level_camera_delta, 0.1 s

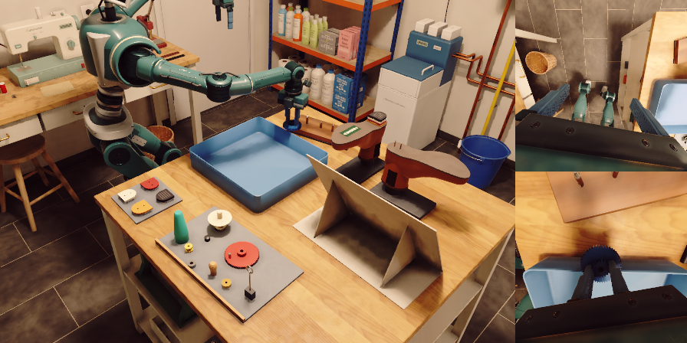R 134 868 1499, 1 100 -1, 85 -1 -53, 28. L -146 611 1909, 0 100 0, 47 0 -88, 110. Base. Camera 985, 0 60 80, 100 0 0

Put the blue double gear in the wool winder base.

R500500500500500500473 L500500500 B553509494
